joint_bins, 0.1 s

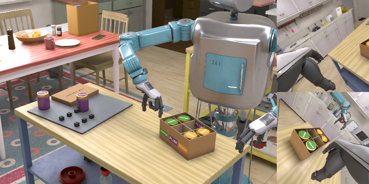R joints 84 50 -83 89 107 -59 -46, 522 -198 140, 0 0 -100, 24 97 0, 50, tips 15 2 125, 15 91 126, 6 43 74. L joints 86 44 -81 65 105 -47 -13, 647 244 172, -3 -27 -96, -87 47 -11, 84, tips 15 3 124, 21 -96 125, 4 -96 125. Torso joints 303. Base. Camera 1801 423 854, -81 -44 -40, -48 88 1

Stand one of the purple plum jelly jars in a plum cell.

127 141 128 133 129 133 130 131 128 128 128 128 128 128 128 128 128 128 128 128 128 128 128 128 221 128 128 128 128 128 128 128 128 128 128 128 128 128
